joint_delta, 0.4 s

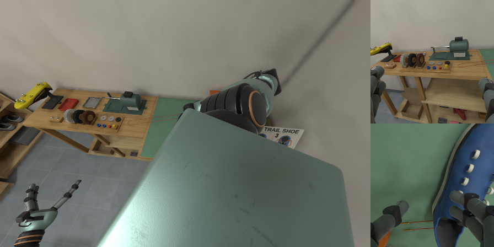R joints -46 65 120 33 -63 4, 255 -451 936, 9 -18 -98, 84 55 -2, 57, tips 0 -42 146, 12 32 147, -12 32 147. L joints 5 12 87 87 -53 -1, 588 133 1075, 62 -76 -19, -78 -58 -20, 126, tips 0 75 145, 12 -74 147, -12 -74 147. Torso joints 901. Base. Head -62 57. Camera 84 -63 1649, 25 -48 -84, -89 -46 0

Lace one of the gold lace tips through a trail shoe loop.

R423604420697676486467t500518500i500484500m500484500 L499500502499500501500 B500500500 E501500
